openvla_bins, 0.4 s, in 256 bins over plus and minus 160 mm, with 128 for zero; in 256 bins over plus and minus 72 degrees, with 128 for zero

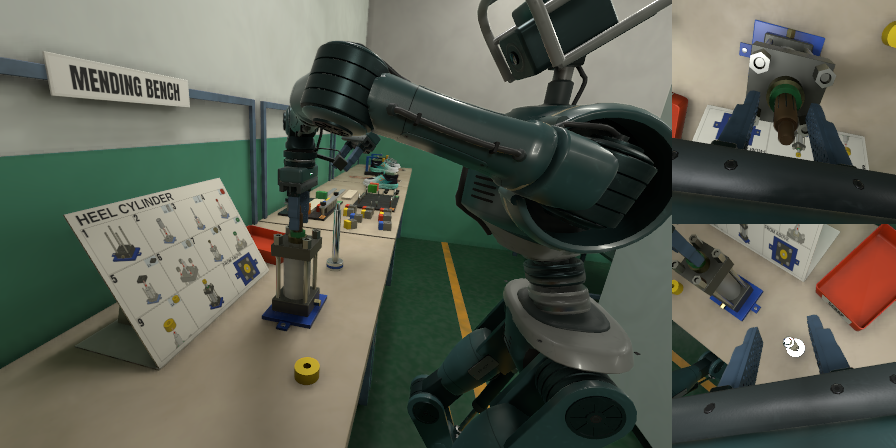R 15 -168 921, -58 81 -9, -52 -28 81, 46. L -82 -7 713, -5 95 29, -25 27 -93, 47. Base. Camera 430, 5 -95 -30

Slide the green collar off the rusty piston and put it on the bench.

128 128 128 128 128 128 106 127 142 132 128 128 128 110 128 128 128
